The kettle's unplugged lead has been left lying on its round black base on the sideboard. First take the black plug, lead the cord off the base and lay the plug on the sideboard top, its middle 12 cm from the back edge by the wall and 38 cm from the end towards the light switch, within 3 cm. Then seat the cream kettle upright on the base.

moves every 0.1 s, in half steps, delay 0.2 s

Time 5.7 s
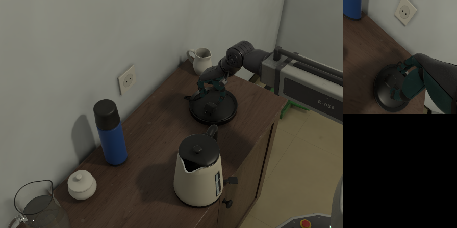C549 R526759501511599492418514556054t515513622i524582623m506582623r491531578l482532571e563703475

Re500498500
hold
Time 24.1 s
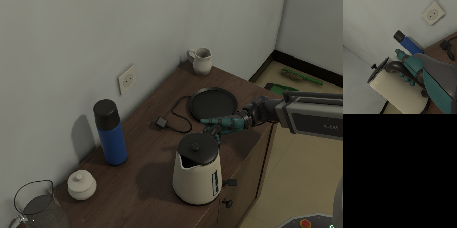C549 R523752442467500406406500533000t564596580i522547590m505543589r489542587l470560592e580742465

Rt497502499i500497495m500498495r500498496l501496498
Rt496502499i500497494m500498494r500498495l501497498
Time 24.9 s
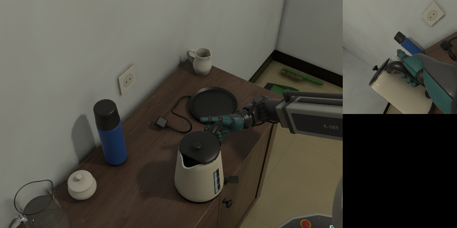C549 R523749442466496406406500534000t562597579i521543582m505539579r489538579l471553587e580741464

R501454503486500508500i500498494m500499493r500499495l501498498
R501456503486500508500r500499495l501498498
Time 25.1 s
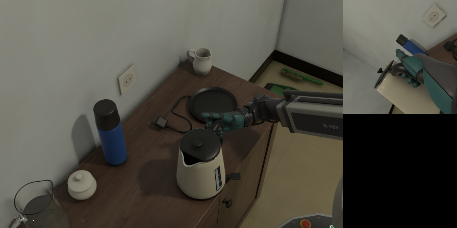C549 R523744442466490406406499534000t564595579i521541580m505537577r489537575l471551586e581740464

R500462500486500508500m500499493r500499495l500498498
R500472500490500505500m500500493r500499495l500498498
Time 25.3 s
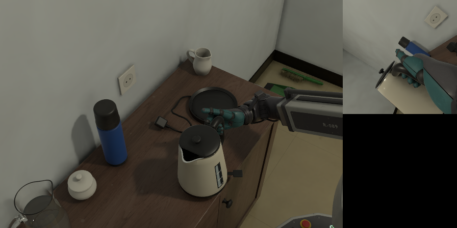C549 R523740443467485407406499534000t564595580i521541580m505536575r489536574l471550585e580738464

R499482502492500505500m500500493r500499495l500498498
Rm500500493r500499495l500498498
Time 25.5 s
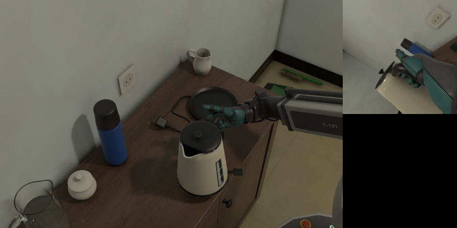C549 R523736442467481408406498534000t564595580i521541579m505535573r489535572l471549583e580737463

Rr500500495l500498498
Ri501499494m500500493r500500495l500498498
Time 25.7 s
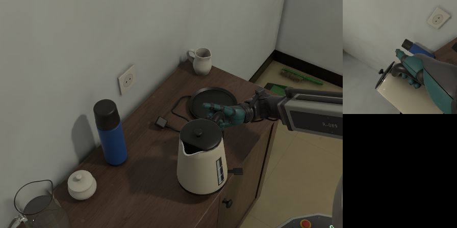C549 R523735442467480408406498534000t564595580i521541579m505534572r489534571l471548582e580737463

Rr500500495l501498498
R502496508r500500495l500498498
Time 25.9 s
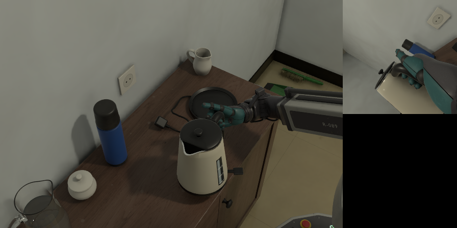C549 R523735443467479408406498534000t564595580i521540579m505533570r489532569l471546581e580737463

R506492520m500500493r500500495l500498498
R512486541496502502500i500499494r500500495l500498498
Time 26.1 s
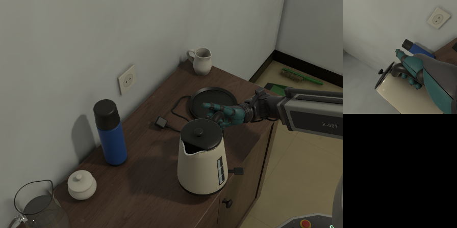C549 R523735443467479408406498534000t564595580i522540579m505533570r489532568l472545580e580737463

R517482563r499500495l500499498
R520480577499502502500r499500495l500499498
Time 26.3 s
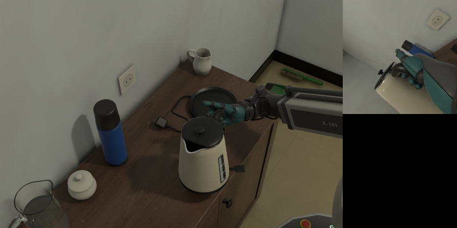C549 R523734444467479408406498534000t564595579i522540579m505532569r489531567l472544579e580736464

R522478582499502502500i500499494m500500493r500500495l500499498
R522476582498504503500r500500495l500499498
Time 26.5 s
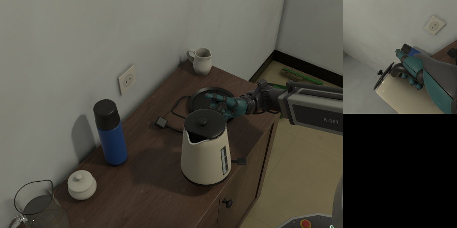C549 R526732452466479408406498535000t564595579i521540578m505532569r489530566l472543577e582736469

R522476582498504503500r500500495l500499498
R522478582r500500495l500499498
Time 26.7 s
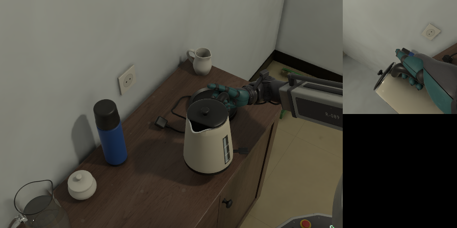C549 R528731459465479408407498536000t564595579i521540578m505532569r489530565l472543576e584734476

R522478582499502502500i500499494r500500495l500499498
R519480583l501499498
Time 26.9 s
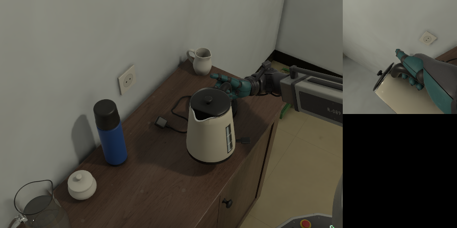C549 R530728469464480409407497537000t564595579i521539578m505532568r489529564l472542575e586733483

R521480584498504503500r500501495l501499498
R519484583l500499498
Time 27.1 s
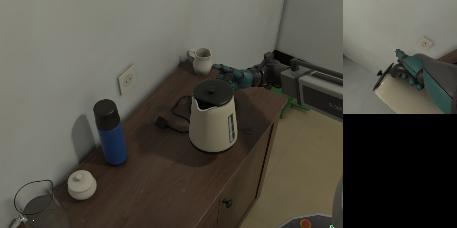C549 R533726478463480409408497538000t564595579i521539578m505532568r489529563l472541573e587732490

R518488584l500499498
R515500585l500499498
